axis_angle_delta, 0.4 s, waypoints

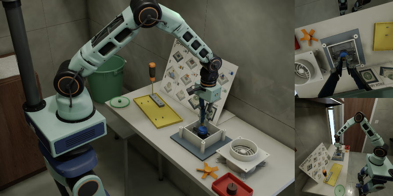R 507 -225 112, 0 0 -100, -2 100 0, 13. Base. Camera -381 -992 955, 51 67 -54, 80 -61 0

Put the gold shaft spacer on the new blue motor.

position: -0.1 0.1 -0.9; gripper: 0.0
base: 0.0 0.0 0.0
